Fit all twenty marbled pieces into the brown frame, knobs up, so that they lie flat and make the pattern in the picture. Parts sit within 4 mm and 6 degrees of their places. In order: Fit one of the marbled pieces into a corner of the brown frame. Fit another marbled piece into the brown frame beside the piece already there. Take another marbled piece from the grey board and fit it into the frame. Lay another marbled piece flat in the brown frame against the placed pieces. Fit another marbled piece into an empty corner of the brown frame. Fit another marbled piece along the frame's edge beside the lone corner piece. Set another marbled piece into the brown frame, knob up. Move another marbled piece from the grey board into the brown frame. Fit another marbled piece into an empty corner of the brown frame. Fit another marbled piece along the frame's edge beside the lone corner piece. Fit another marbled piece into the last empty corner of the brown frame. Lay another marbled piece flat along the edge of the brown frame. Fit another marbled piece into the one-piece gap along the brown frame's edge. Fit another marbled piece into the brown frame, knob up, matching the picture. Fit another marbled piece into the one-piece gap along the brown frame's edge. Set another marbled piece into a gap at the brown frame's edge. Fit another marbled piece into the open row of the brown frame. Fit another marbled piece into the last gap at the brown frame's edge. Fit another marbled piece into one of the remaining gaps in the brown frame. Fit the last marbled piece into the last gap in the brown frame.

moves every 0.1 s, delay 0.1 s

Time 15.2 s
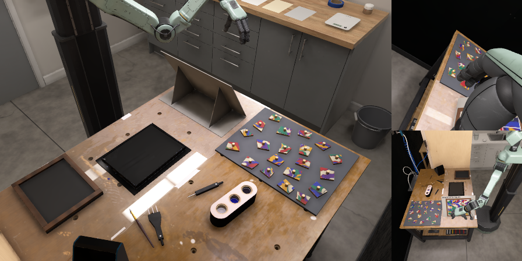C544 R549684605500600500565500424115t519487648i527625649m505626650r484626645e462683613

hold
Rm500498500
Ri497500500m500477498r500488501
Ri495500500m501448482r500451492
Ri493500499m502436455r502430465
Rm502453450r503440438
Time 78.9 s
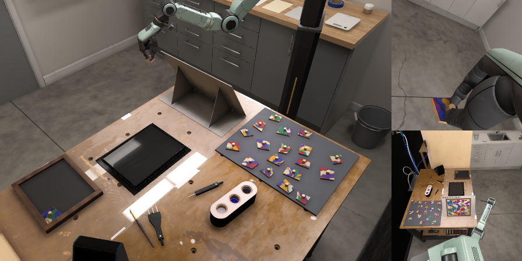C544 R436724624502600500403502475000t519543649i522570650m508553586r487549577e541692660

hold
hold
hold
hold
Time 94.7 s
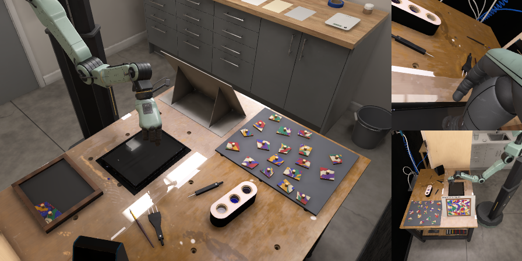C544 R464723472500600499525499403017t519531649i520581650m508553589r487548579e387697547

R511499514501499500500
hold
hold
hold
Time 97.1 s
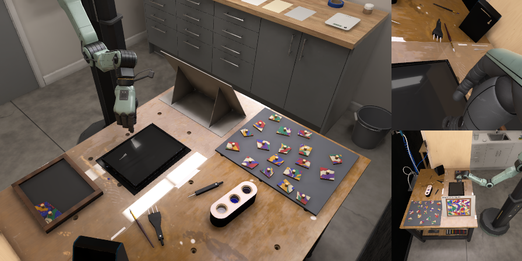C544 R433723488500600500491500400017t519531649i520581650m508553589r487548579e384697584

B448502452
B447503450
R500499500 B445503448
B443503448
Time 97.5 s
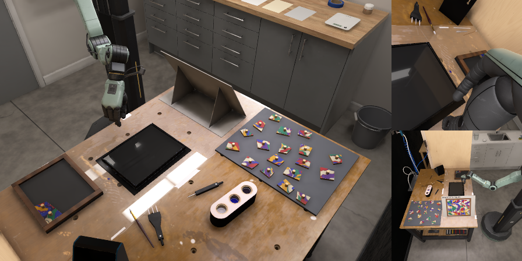C544 R419723498500600500476500403017t519531649i520581650m508553589r487548579e385697600

B442503447
B440503445
B438503443
R500500500 B438504442
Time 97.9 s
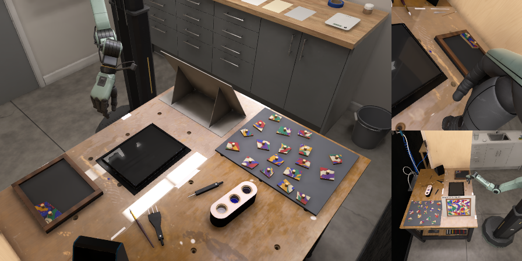C544 R406723511500600500459500409017t519531649i520581650m508553589r487548579e391697617

B437504441
B436504442
B435504441
B434504440
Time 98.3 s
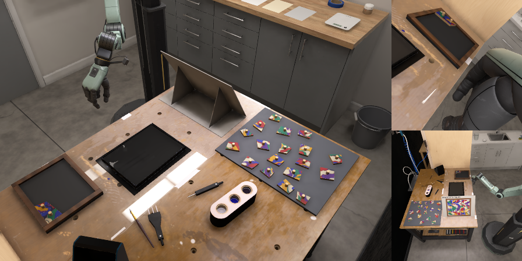C544 R394723527500600500443500418017t519531649i520581650m508553589r487548579e399697635

B434504439
B434504438
B433504438
B433504439
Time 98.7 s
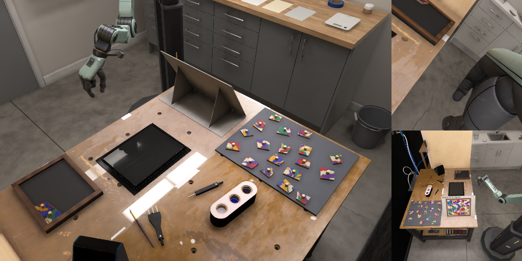C544 R385723547500600500428500431017t519531649i520581650m508553589r487548579e411697651

B434504439
B434504439
B434504439
B435504440
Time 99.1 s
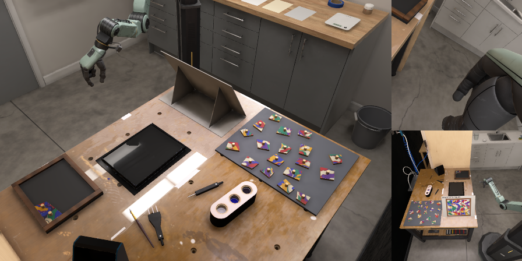C544 R381723567500600500416500446017t519531649i520581650m508553589r487548579e427697664

B436504441
B437504441
B437504442
B438504444
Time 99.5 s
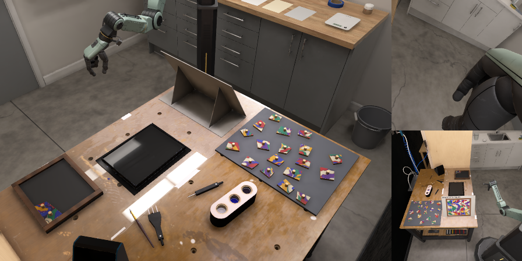C544 R380723588500600500407500463017t519531649i520581650m508553589r487548579e444697674

B440504446
B442504447
B443504450
B444503452
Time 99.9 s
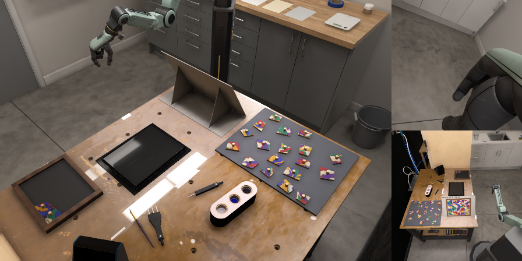C544 R383723607500600500402500480017t519531649i520581650m508553589r487548579e460697681

B446503454
R501500499 B448503454
B450503457
B452502460
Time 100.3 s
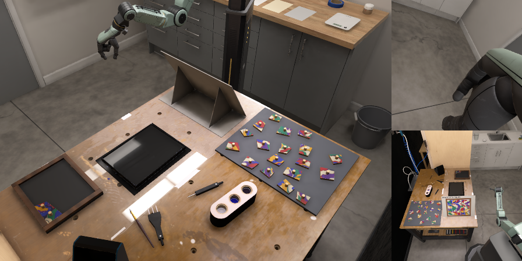C544 R388723623500600500400500496017t519531649i520581650m508553589r487548579e476697684

B454502463
B457502464
B460502466
B462501468
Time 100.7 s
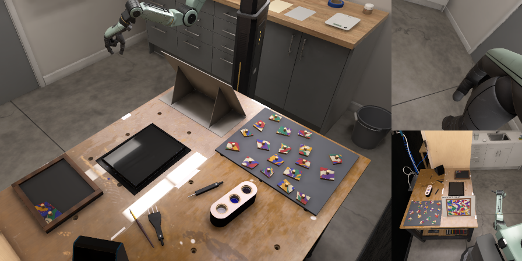C544 R395723635500600500400500509017t519531649i520581650m508553589r487548579e490697684

B464501471
B466501473
B469501475
B472500478
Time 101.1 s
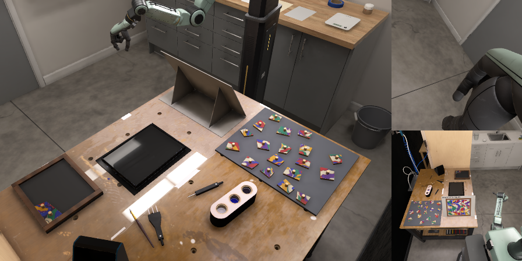C544 R401723643500600500402500518017t519531649i520581650m508553589r487548579e500697683

B475500481
B478500482
R500500499 B481500484
B484500486
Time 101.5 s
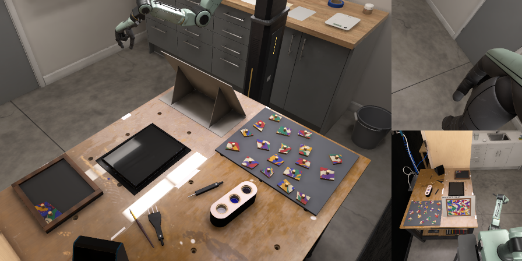C544 R405723648500600500403500524017t519531649i520581650m508553589r487548579e507697681

B487500488
B490500489
B493500492
B496500494
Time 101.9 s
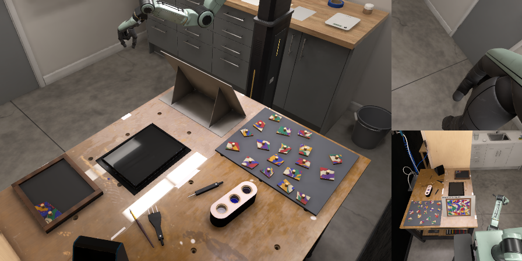C544 R408723650500600500404500527017t519531649i520581650m508553589r487548579e511697680

hold
hold
hold
hold
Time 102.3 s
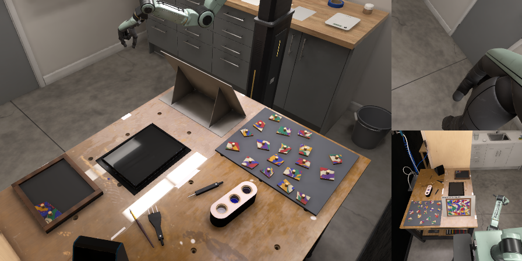C544 R408723650500600500404500527017t519531649i520581650m508553589r487548579e511697680

hold
hold
R501491491
R503483479500499500500
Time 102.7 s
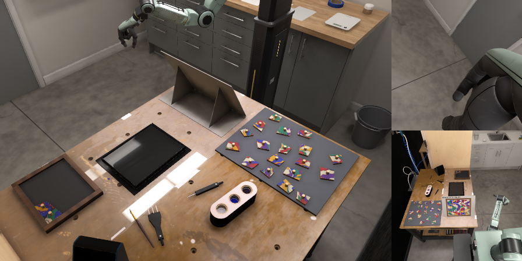C544 R408721649500600500404500528017t519531649i520581650m508553589r487548579e510696680

R506480461500497500500
R510482447500496500500
R513485441500496500500
R515488441500496500500
